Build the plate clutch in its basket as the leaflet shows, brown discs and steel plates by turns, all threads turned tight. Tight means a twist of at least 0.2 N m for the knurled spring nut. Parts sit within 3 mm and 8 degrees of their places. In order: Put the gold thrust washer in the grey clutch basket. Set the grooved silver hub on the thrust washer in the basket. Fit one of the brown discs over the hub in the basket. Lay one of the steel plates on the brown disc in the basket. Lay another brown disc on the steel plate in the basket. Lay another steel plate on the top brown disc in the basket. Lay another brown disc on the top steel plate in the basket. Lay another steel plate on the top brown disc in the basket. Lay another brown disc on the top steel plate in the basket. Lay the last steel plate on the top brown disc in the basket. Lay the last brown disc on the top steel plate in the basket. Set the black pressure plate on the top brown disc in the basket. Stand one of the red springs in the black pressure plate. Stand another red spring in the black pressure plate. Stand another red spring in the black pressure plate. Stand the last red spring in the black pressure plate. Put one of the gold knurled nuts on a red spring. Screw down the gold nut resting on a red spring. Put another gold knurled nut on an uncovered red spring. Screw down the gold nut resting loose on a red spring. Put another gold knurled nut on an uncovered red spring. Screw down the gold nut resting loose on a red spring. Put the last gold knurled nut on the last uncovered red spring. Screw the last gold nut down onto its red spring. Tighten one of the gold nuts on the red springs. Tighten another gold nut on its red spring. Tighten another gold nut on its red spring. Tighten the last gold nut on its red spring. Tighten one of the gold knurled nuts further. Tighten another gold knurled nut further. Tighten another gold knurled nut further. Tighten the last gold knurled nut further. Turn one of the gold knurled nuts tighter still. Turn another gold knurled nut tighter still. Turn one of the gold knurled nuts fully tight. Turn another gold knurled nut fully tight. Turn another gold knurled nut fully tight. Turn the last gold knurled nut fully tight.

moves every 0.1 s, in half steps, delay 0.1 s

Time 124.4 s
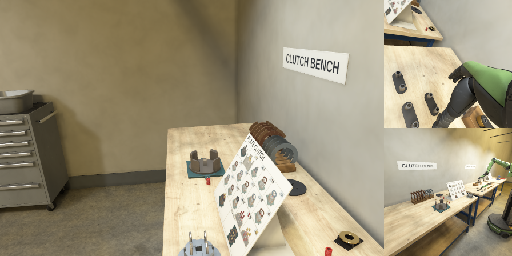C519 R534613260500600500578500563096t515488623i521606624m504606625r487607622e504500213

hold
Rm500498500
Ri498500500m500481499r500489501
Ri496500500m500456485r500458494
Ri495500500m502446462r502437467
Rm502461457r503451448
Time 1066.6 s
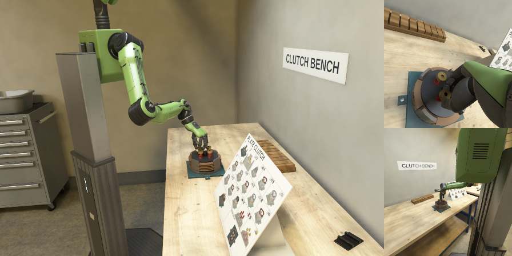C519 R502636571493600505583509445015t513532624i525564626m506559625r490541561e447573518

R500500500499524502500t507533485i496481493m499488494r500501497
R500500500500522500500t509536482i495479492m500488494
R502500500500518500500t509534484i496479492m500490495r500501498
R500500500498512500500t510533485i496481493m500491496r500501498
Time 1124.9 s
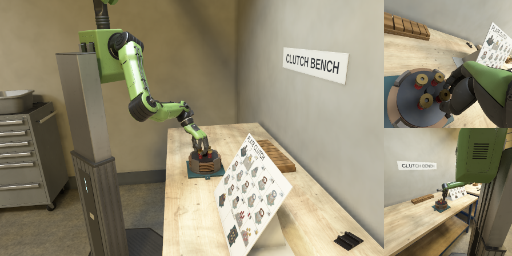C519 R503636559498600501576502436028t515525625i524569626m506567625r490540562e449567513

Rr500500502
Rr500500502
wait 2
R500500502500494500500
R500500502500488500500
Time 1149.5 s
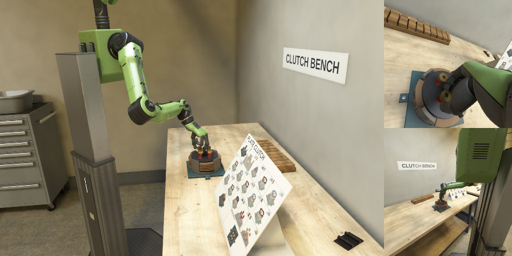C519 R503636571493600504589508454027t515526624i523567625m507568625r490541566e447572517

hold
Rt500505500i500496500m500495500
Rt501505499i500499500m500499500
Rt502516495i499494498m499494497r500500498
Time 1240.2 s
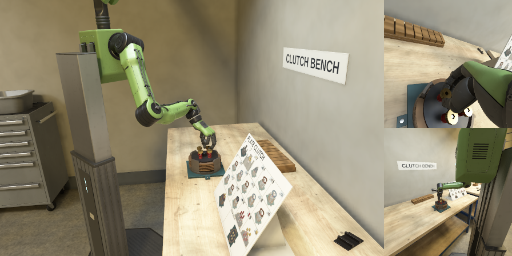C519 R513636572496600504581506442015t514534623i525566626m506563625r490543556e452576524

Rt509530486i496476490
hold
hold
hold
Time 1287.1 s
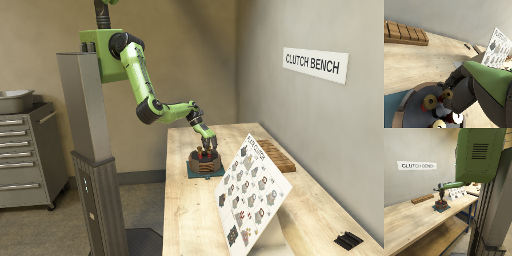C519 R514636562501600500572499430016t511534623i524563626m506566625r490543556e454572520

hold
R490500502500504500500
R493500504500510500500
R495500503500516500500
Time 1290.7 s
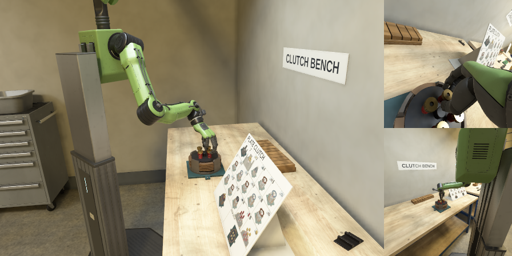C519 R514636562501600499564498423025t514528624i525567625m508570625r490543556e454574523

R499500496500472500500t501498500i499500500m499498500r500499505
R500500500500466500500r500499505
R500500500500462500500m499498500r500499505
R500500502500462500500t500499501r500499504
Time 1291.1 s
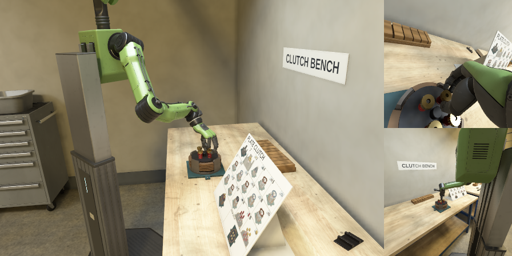C519 R515636561501600499578498437026t514527624i524567625m507569625r490541561e454570518

R499500502500464500500r500499504
R499500502500472500500
R498500500502482500500t501500500r500500502
R498500500502490500500
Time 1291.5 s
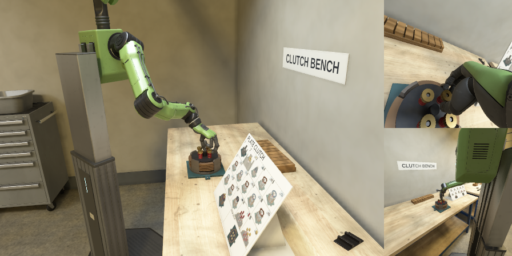C519 R515636561501600499590498457027t514526625i524567625m506568625r490540565e455564512

hold
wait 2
Rt500505500i499495500m500496500
hold
Rt500505500i500497500m500495500
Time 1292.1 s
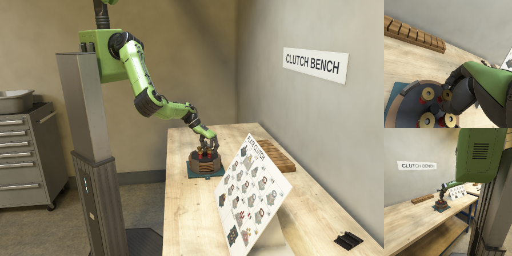C519 R514636561501600500592499460025t515527624i524566625m506567625r490540566e455562511

R500498500t500501500m500499500
Rt501511497i499493498m500495498r500500499
Rt502522492i498488496m499491495r500500497
Rt503528489i497485495m499487494
Rr500500497
Ri498485495r500500497
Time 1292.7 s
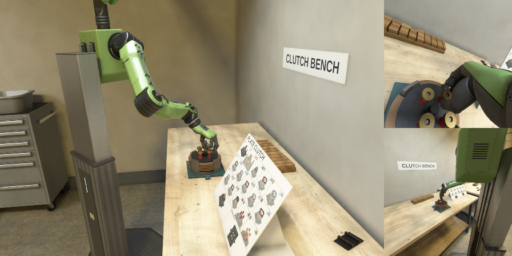C519 R514636561502600500592499460018t516531624i524563625m506564625r490541563e455562511

hold
Rr500500497
hold
Rt501527489m500488495r500501497
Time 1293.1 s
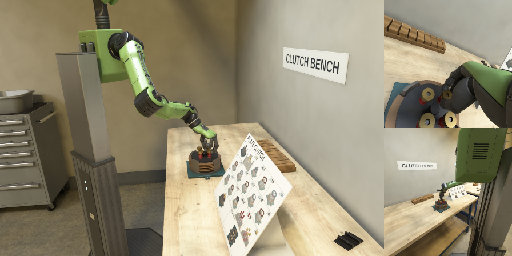C519 R514636561502600500591499460017t516531624i525562625m505564624r490541560e456562511

R496500501t502531487i496484494m500486494
R490500502500500502500t502531486r500501498
R486498503t502533485i496482493m500484493r500501499
R488498501m500482492r500501499
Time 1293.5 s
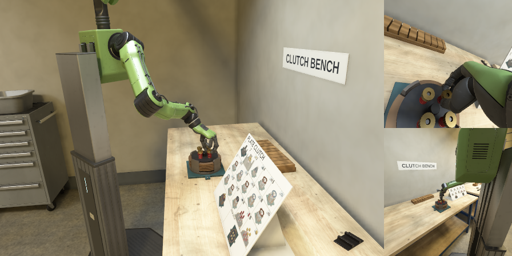C519 R514636561501600500591499460017t516532624i524563625m505565625r490542557e455562511

Rt502530486i497479492r500501499
hold
hold
hold
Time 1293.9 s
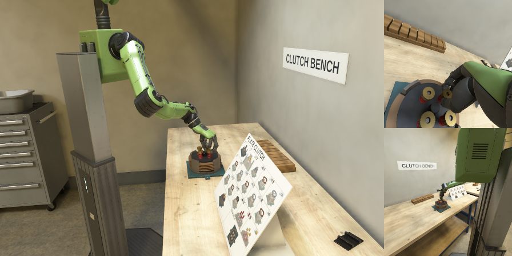C519 R514636561501600500591499459016t516534623i526564626m506565625r490543556e455562511

R493500504500508500500
R493500504500516500500
R491500504500518502500
R489500505500514502500
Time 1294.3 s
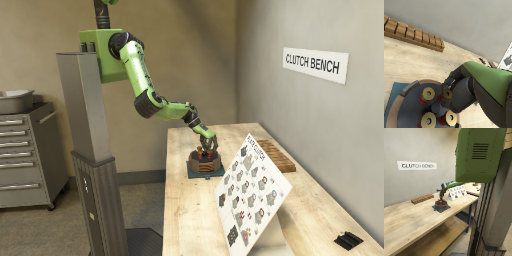C519 R514636561501600500589499455016t516534623i526564626m506565625r490543556e455564512

hold
hold
R492500502500508500500
R495500503500516500500
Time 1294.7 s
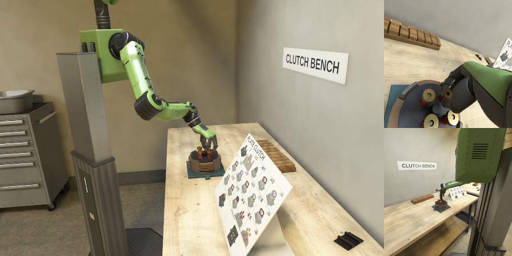C519 R514636562501600500586499449016t515534623i527564626m506566625r490543556e454566514

R493500504500518500500
R491500504500516502500
R488500503500510502500t506529487i494479492m500480491
hold
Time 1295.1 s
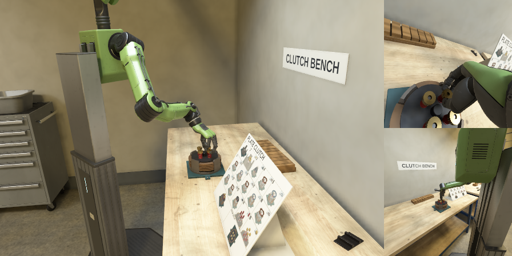C519 R514636562501600500580499440015t513534623i527563625m506566625r490543556e454569516

hold
R491500504500508500500
R493500504500516500500t507529487i494477491
R493500504500518500500
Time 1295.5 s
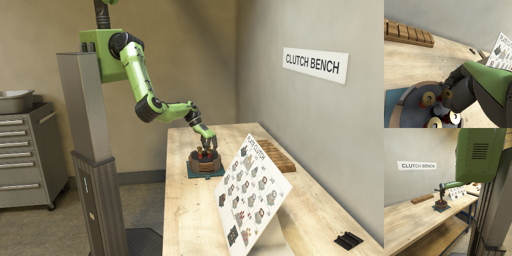C519 R514636562501600500578499438016t514534623i526564626m508566625r490543556e454570517

R489500505500516500500
hold
Rt510530487i498477491
hold
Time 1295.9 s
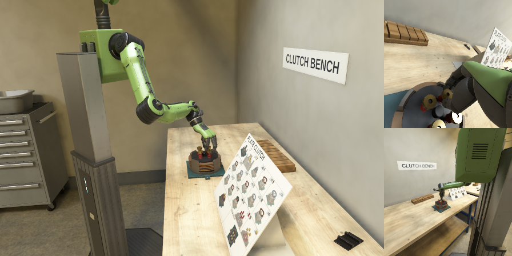C519 R514636562501600500571499430017t512534623i523565626m508566625r490543556e454572520

hold
R493500506500510500500
R495500505500516500500i493477490m497479490
R493500506500518500500
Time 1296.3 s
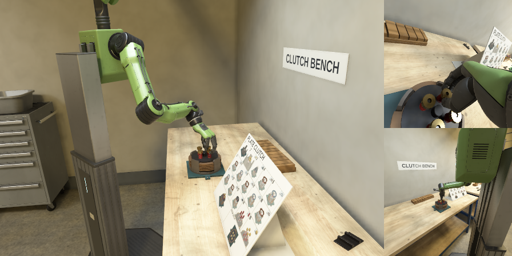C519 R514636561501600499570499428016t514534624i527564626m509566625r490543556e454572520

R491500506500516500500t511530486
hold
Rt513530486i498478492
R487500505500504500500
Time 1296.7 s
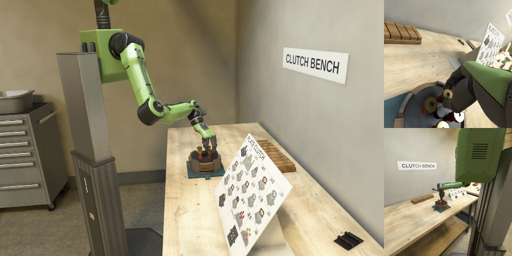C519 R514636562501600499563499422017t512534623i522565626m508566625r490543556e454574523

hold
Rt512530486i495477491
R497498503500500500500
hold
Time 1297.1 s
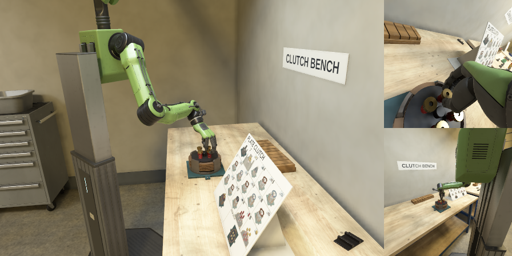C519 R514636562501600499562499422017t513534623i525565626m509566625r490543556e454574523

Rt514530486
hold
R498498500500500500500
hold
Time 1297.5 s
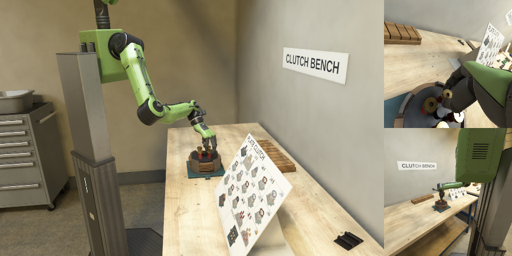C519 R514636562501600499563499422017t514533624i522565626m508566625r490543556e454574523

hold
Rt513533484i498479491
R498498500500500500500
hold
hold
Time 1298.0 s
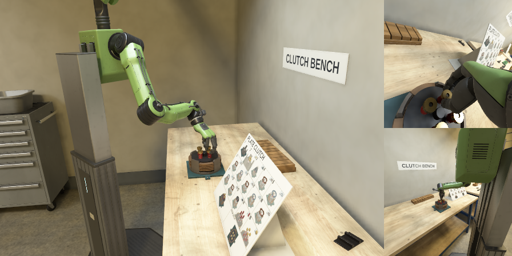C519 R514636561501600499564498423017t515532624i523563625m508565625r490543556e454574522

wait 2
Rt508519493i499488496m498489495
Rt501502500i500499500m500499500
Rt500499500i499501500m500501500
Rt500498500i499503500m501502500
Rt501497500i499503500m500503500
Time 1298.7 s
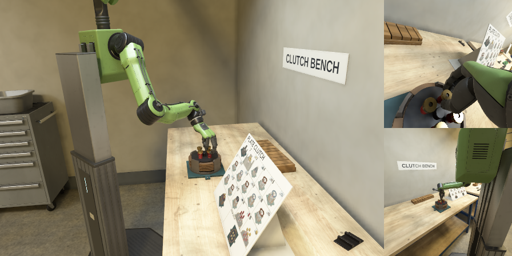C519 R514636562501600499564498423021t514530624i523566626m508567626r490543556e454574522

hold
R500500500
Rm500499500
hold
Rt500498500r500500501
Ri501499500m499499500r500499505
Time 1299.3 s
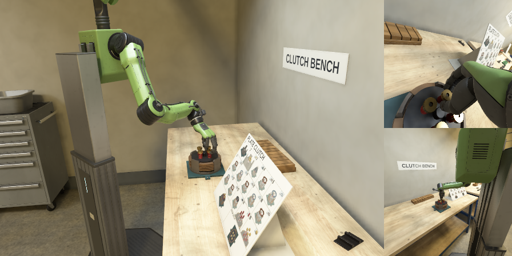C519 R514636562501600499564498423026t515527624i523568626m508568626r490543556e455574522

hold
Rr500499504
hold
R500500498500498500500
R501500496500492500500
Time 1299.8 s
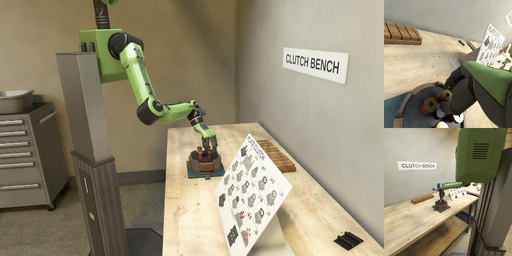C519 R514636562501600499564498423027t515526624i524567626m507568626r490542561e455574522

R499500496500480500500r500499501
R500500498500470500500r500499503
R500498500500464500500m499500500r500499503
R500498502500462500500r500500503
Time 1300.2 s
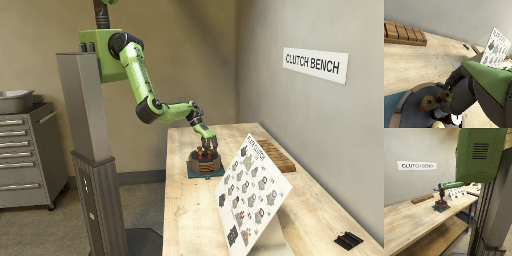C519 R514636561501600499573498432027t515526624i524567626m507567626r490541563e454571519

R499500502500462500500r500500502
R498502500500468500500
R498500500500476500500
R499500502500484500500
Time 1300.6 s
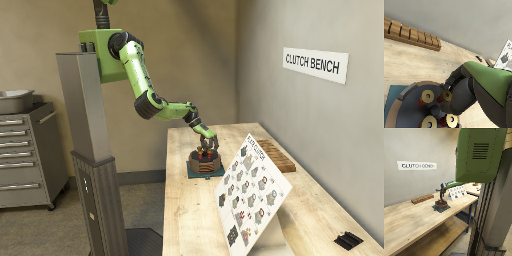C519 R515636561501600499588498453027t515526624i524567626m506568626r490540566e455564512

hold
hold
R500500500t500503500i500495500m500496500
Rt500505500i500493500m500494500
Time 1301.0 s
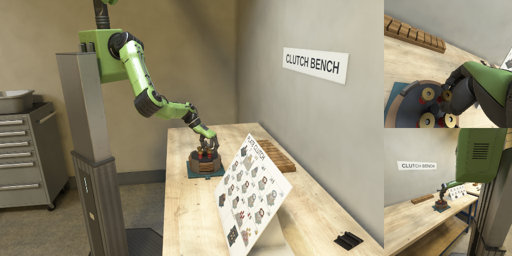C519 R514636561501600499591499460027t515526624i524567626m506568626r490540566e455562511

Rm500494500
Rt500502500i500499499m500500499
Rt501509497i499493497m500495497r500500499
Rt502520493i498488496m499490495r500500497
Rt503528490i497483495m499485494
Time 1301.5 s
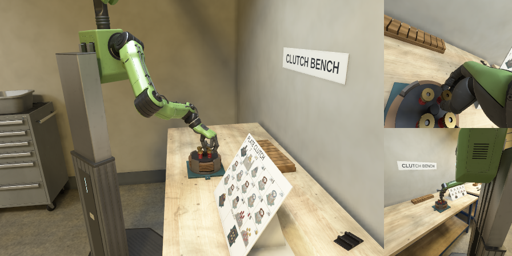C519 R515636561501600499591499459020t515529624i524563625m506564625r490540565e455562511

Rt503526490r500500497
Rr500500497
Rt502526490
Rr500500497
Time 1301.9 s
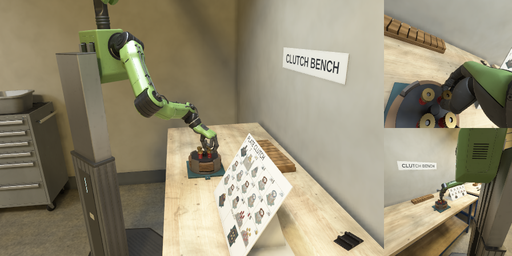C519 R515636561501600499591499459017t516531624i524562626m506563625r490540561e455562511

hold
R488500503500500502500t501525491i497486495r500501497
R477500506503500503500t502528489i497484494m500486494
R477500506t503535483i496478491m500480490
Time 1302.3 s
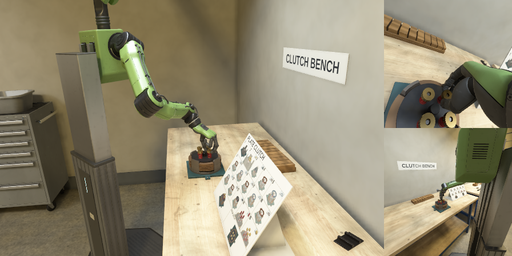C519 R514636562501600499591499459017t516533624i524564626m506565626r490541558e455563511

Ri495474489m499476488r500501499
Rt503531484i494472488m499474487
Rr500501499
Rt502528486i496470488m507479490r500501499
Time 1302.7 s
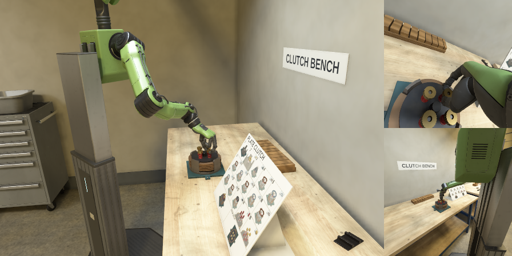C519 R513636562500600500591500460011t517537622i526565626m499562624r490542556e455562511

Rt500528486i491469487
Ri492470488
R495498514502504500500t503531483i496467488m499485492
R497496521502510500500t508526486i500467488m498492497
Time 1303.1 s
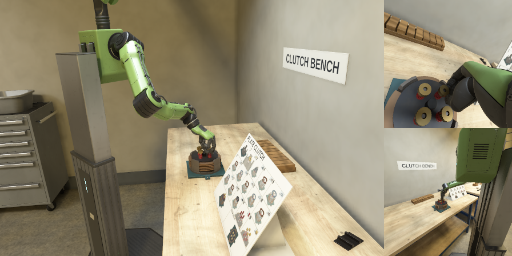C519 R512637559500600500591500458001t511543620i519568627m507550620r490543556e454562510

R496494524502512500500t508525487i497468488
R495490528504510499500t506520490i492472490m499492497
R494490526t506516492i498473491m499493497
Rt505512495i496475492m499494498
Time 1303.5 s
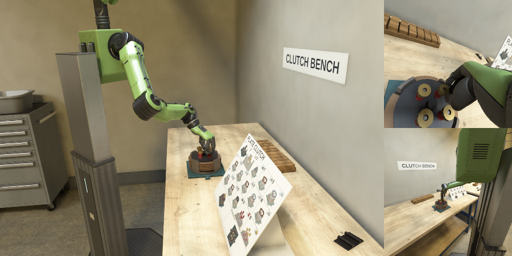C519 R512637559499600499586500450000t512546620i525568628m506553622r490543556e453565512

Rt504508497i496477493m499496498
Rt504504499i496478494m500498499
R496496507500500500500t504502499i497479494m501499499
Rt504503499
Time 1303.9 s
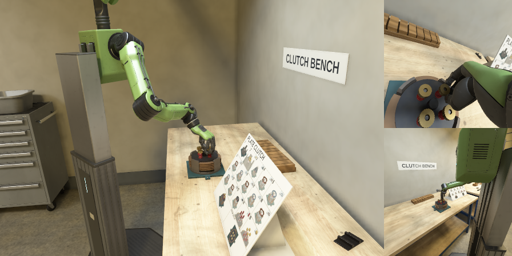C519 R512637560499600499586500449002t512545620i525570628m505553622r490543556e453566513

hold
Ri497480495m500499500
hold
R497498503500500500500
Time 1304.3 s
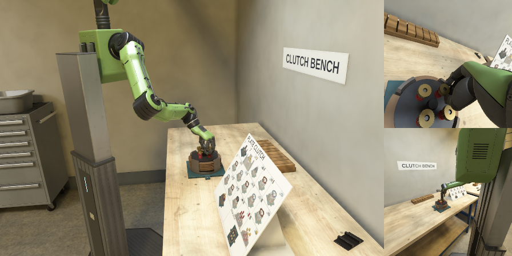C519 R512637560499600499586500449002t513544621i525569628m506553623r490543556e453565513

hold
hold
hold
Rt501503499i498486497
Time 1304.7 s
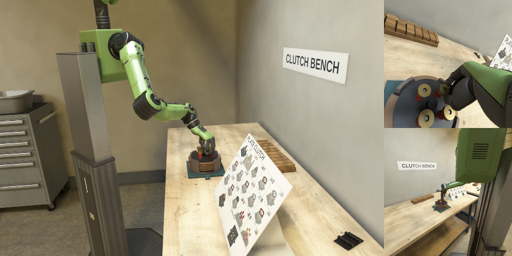C519 R512637559499600498585500448002t514544621i525568628m506553623r490543556e453565513

Rt500501500i499495499
Rt500499500i500501500m500501500
Rt500498500i499501500m500502500
Rt500497500i499501499m500504500
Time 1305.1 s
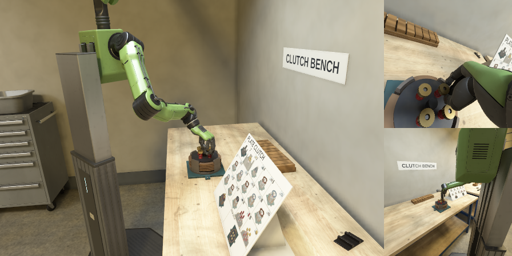C519 R511637559499600498586500448005t514543621i525572628m506554623r490543556e453565513

Rt500495500i499501499m500505500
Rt500487503i499500498m500509502r500498504
Rt501481504i499497498m500509502r500497506
Rt501477504i499495497r500498508
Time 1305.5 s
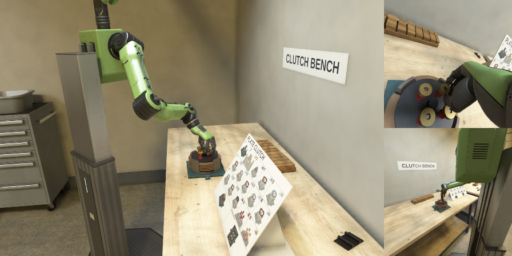C519 R511637559499600498586500448012t514541621i524574627m506562624r490542558e453565513

Rt501476504i500494498m500504501
Rt500474504i500493498r500500504
R496496501t498476503i500493499
Rt495481501i499492498
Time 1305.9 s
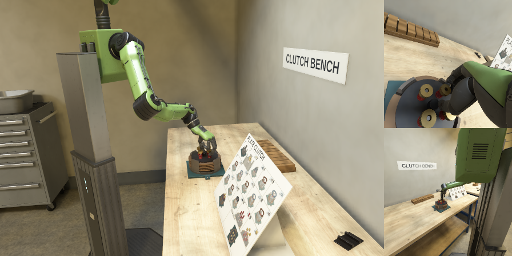C519 R512637560499600499585500448031t519524624i524572625m506567625r490540565e453566513

Rt495489500i499490498
Rt495498500i499489498
Rt495504500i499489498
Rt496508500i499488498
